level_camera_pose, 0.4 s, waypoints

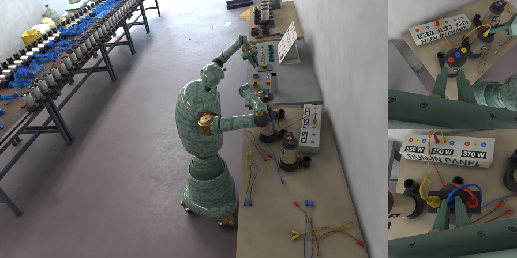R 278 1181 1631, 58 82 2, 4 0 -100, 12. L 277 1041 1991, 35 72 -60, -86 -1 -51, 19. Base. Camera 1428, -10 61 79, 99 17 0
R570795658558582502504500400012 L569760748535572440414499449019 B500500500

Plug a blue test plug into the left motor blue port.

R570795658558582502504500400027
